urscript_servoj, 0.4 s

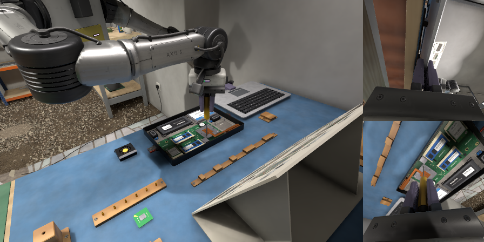R joints 77 34 -84 87 80 -89 137, 582 -175 136, 0 0 -100, -99 -10 0, 16. L joints 53 42 -94 69 -121 -36 100, 639 231 12, 75 -66 0, 0 0 100, 5. Torso joints 297. Base. Camera 659 -672 406, -26 80 -54, 96 26 -7
servoj([1.3516, 0.5874, -1.4606, 1.5174, 1.3951, -1.5472, 2.3875]) # right
rq_move(211) # right
servoj([0.9293, 0.7407, -1.6373, 1.2112, -2.1054, -0.6312, 1.7471]) # left
rq_move(242) # left
set_torso([0.297])
set_base([0.000, 0.000, 0.0000])

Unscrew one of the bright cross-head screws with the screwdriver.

servoj([1.3803, 0.5836, -1.5098, 1.5126, 1.4138, -1.5121, 1.4608]) # right
rq_move(255) # right
servoj([0.9296, 0.7432, -1.6356, 1.2155, -2.1050, -0.6312, 1.7436]) # left
rq_move(255) # left
set_torso([0.295])
set_base([0.000, 0.000, -0.0003])
